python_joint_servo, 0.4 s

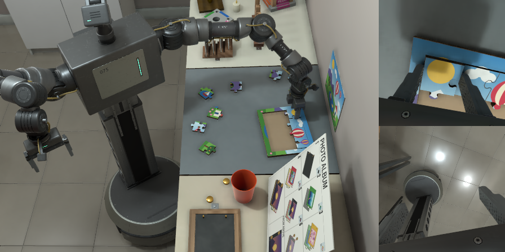R joints -18 141 38 114 -74 46 146, 414 -366 1358, 0 0 -100, 0 -100 0, 110. L joints 80 71 -114 65 -58 10 -27, 407 686 922, 0 0 -100, 91 -41 0, 56. Torso joints 873. Base. Camera 1416 -296 2557, -57 25 -78, 49 87 -8
right.servo_j([-0.314, 2.455, 0.666, 1.994, -1.300, 0.809, 2.556])
right.gripper.move(0.110)
left.servo_j([1.404, 1.247, -1.991, 1.138, -1.017, 0.182, -0.466])
left.gripper.move(0.056)
torso.move(0.873)
base.move(0.000, 0.000, 0.000)

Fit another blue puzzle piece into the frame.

left.servo_j([1.402, 1.245, -1.991, 1.135, -1.015, 0.183, -0.466])
left.gripper.move(0.071)
